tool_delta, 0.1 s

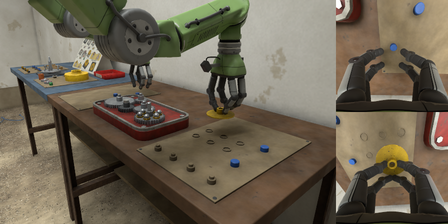R 162 218 677, 1 100 1, -56 0 83, 16, tips 18 -15 147, 18 17 147, -18 7 143, -18 -5 143. L -125 250 1114, 0 100 0, -62 0 78, 36, tips 19 26 147, 18 -26 146, -18 -26 147, -18 25 147. Base. Camera 1082, 0 32 95, 100 1 0

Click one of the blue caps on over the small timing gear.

R541544482500501505485t500514494i500481492m500491496r500508496 L500500500500500500501t500500500i500500501m500500500r500500500 B500500500
